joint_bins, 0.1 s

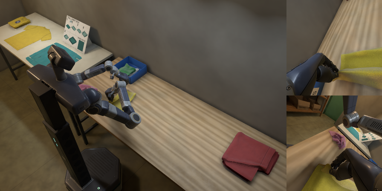R joints 38 51 -82 104 78 -74 -40, 359 2 887, -1 4 -100, -14 99 4, 2, tips 15 35 125, 21 53 126, 4 52 126, -13 47 122, -28 49 109. L joints 23 50 -59 83 45 -74 -5, 552 38 888, -1 5 -100, -70 71 4, 0, tips 14 -39 125, 21 -53 126, 4 -51 125, -13 -47 122, -28 -49 109. Torso joints 573. Base. Camera -460 -1228 2305, 50 52 -69, 68 -73 -6

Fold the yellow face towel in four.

137 124 126 126 132 129 117 0 128 128 128 128 128 128 128 128 128 128 128 128 128 128 128 122 130 126 123 124 128 132 0 128 128 128 128 128 128 128 128 128 128 128 128 128 128 128 128 128 128 128
